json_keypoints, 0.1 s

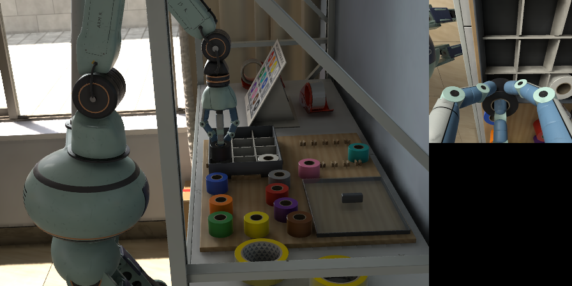R 273 -94 100, -1 -6 -100, 76 -65 3, 14, tips 0 -15 146, 13 7 146, -14 8 147. Base. Camera -1 -1599 736, 15 91 -39, 98 -19 -5
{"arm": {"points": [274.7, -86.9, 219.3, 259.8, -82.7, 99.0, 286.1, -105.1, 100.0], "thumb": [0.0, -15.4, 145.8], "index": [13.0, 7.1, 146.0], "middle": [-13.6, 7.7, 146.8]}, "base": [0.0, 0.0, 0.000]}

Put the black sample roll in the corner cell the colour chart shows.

{"arm": {"points": [273.1, -87.5, 211.2, 263.6, -88.9, 91.2, 279.1, -102.2, 91.8], "thumb": [0.0, -8.7, 142.9], "index": [3.3, 3.2, 141.3], "middle": [-0.7, 0.5, 139.7]}, "base": [-0.1, -0.1, 0.000]}
